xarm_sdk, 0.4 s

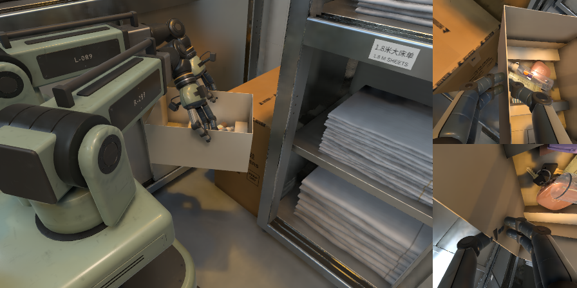R 415 -94 656, -9 -66 -75, 87 31 -38, 0, tips 0 -10 146, 12 7 145, -12 9 146. L 575 55 652, 20 -51 -83, -81 -57 15, 0, tips 0 7 145, 12 -7 146, -12 -7 146. Camera -1 -551 1133, 54 55 -64, 71 -70 0
right.set_servo_cartesian([415.1, -94.1, 656.1, -153.3, 33.1, 124.5])
right.set_gripper_position(3)
right.move_thumb(0.0, -9.6, 145.8)
right.move_index(11.5, 6.9, 145.4)
right.move_middle(-11.5, 9.0, 145.6)
left.set_servo_cartesian([575.3, 55.3, 652.0, 169.6, -32.0, -49.5])
left.set_gripper_position(0)
left.move_thumb(0.0, 7.3, 145.0)
left.move_index(11.5, -6.9, 146.1)
left.move_middle(-11.5, -6.9, 145.9)

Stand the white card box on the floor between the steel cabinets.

right.set_servo_cartesian([360.9, -127.0, 597.4, -149.8, 33.3, 105.2])
right.set_gripper_position(0)
right.move_thumb(0.0, 18.2, 129.1)
right.move_index(11.5, -10.4, 137.0)
right.move_middle(-11.5, -13.1, 136.0)
left.set_servo_cartesian([557.2, -29.9, 596.3, 168.2, -32.2, -65.9])
left.move_thumb(0.0, -19.2, 127.9)
left.move_index(11.5, 12.6, 134.9)
left.move_middle(-11.5, 12.6, 134.9)
